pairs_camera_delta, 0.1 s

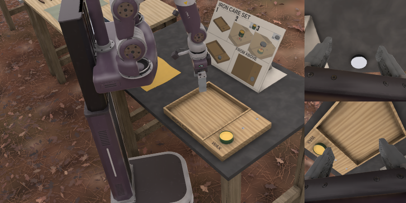R 192 -83 1553, 14 75 65, -10 -64 76, 94. L 210 -386 2077, 14 76 64, -35 -56 75, 92. Base. Camera 1993, -14 -75 -64

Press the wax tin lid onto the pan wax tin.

R: position x=+0 y=+0 z=+0 | L: position x=+40 y=-20 z=+28 rotation rx=+0.0 ry=-2.5 rz=-1.9 | base forward=+0 left=+0 turn_left=+0.0
